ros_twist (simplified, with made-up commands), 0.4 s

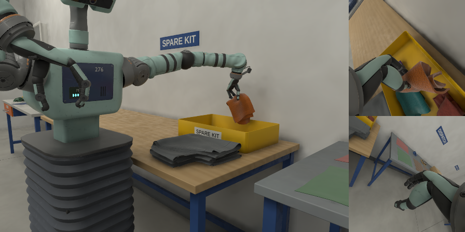R 463 -251 302, 6 7 -100, 64 76 9, 47, tips 13 10 105, 18 69 105, 4 69 105. L 216 797 217, 41 5 -91, 91 -2 41, 0, tips -1 -26 102, 17 -33 102, 4 -40 105. Base. Camera 909 -441 349, -67 72 -16, 73 68 0

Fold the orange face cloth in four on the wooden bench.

right_twist: {linear: {x: 0.000, y: 0.000, z: 0.000}, angular: {x: 0.00, y: 0.00, z: 0.00}}
right_gripper: {position: 0.047}
right_thumb: {thumb_x: 0.000, thumb_y: 0.000, thumb_z: 0.000}
right_index: {index_x: 0.000, index_y: 0.000, index_z: 0.000}
right_middle: {middle_x: 0.000, middle_y: 0.000, middle_z: 0.000}
left_twist: {linear: {x: 0.023, y: 0.003, z: -0.082}, angular: {x: -0.14, y: -0.33, z: 0.17}}
left_gripper: {position: 0.000}
left_thumb: {thumb_x: 0.000, thumb_y: 0.000, thumb_z: 0.000}
left_index: {index_x: 0.000, index_y: 0.000, index_z: 0.000}
left_middle: {middle_x: 0.000, middle_y: 0.000, middle_z: 0.000}
cmd_vel: {linear: {x: 0.000, y: 0.000}, angular: {z: 0.000}}
